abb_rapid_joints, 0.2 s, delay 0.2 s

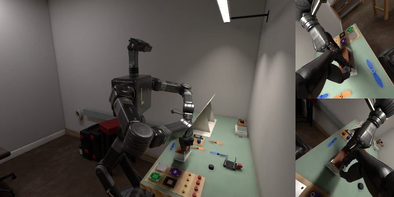R joints 67 50 -88 115 87 -49 -30, 345 -91 926, 1 -1 -100, 2 100 -1, 17, tips 15 30 124, 24 62 125, 6 62 125, -9 41 57, -21 40 52. L joints 76 38 -101 116 77 -41 -8, 332 21 925, 0 1 -100, -7 100 1, 16, tips 16 -31 124, 24 -62 125, 6 -62 125, -9 -40 57, -21 -40 52. Torso joints 380. Base. Camera 437 -945 1463, -34 91 -25, 94 35 0
T_ROB_R: MoveAbsJ [66.8,49.7,-88.2,114.8,86.8,-48.7,-30.3], vmax, fine, tool0;
T_ROB_R: g_MoveTo 17.3;
T_ROB_R: Set_thumb [14.9,29.8,124.2];
T_ROB_R: Set_index [23.8,61.9,125.5];
T_ROB_R: Set_middle [6.4,62.3,125.3];
T_ROB_R: Set_ring [-9.5,41.0,57.0];
T_ROB_R: Set_little [-21.2,40.3,51.9];
T_ROB_L: MoveAbsJ [76.5,38.4,-101.2,115.6,76.5,-41.2,-8.0], vmax, fine, tool0;
T_ROB_L: g_MoveTo 16.4;
T_ROB_L: Set_thumb [16.2,-30.8,124.1];
T_ROB_L: Set_index [24.0,-62.2,124.9];
T_ROB_L: Set_middle [6.1,-62.2,125.0];
T_ROB_L: Set_ring [-9.4,-40.1,57.4];
T_ROB_L: Set_little [-21.2,-40.3,52.0];
Set_torso [380.0];
Set_base [0.0,0.0,0.0];

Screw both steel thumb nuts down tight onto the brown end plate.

T_ROB_R: MoveAbsJ [47.7,50.0,-72.2,128.0,43.1,-60.0,27.9], vmax, fine, tool0;
T_ROB_R: g_MoveTo 1.9;
T_ROB_R: Set_thumb [16.3,40.7,121.2];
T_ROB_R: Set_index [22.8,56.3,123.6];
T_ROB_R: Set_middle [6.0,57.1,123.2];
T_ROB_R: Set_ring [-10.3,42.8,55.9];
T_ROB_R: Set_little [-21.0,40.7,51.6];
T_ROB_L: MoveAbsJ [73.6,30.2,-94.1,99.5,107.5,-61.7,-65.9], vmax, fine, tool0;
T_ROB_L: g_MoveTo 1.5;
T_ROB_L: Set_thumb [16.5,-44.0,120.1];
T_ROB_L: Set_index [22.8,-56.5,123.4];
T_ROB_L: Set_middle [6.1,-56.3,122.9];
T_ROB_L: Set_ring [-9.9,-41.4,56.4];
T_ROB_L: Set_little [-21.0,-40.8,51.2];
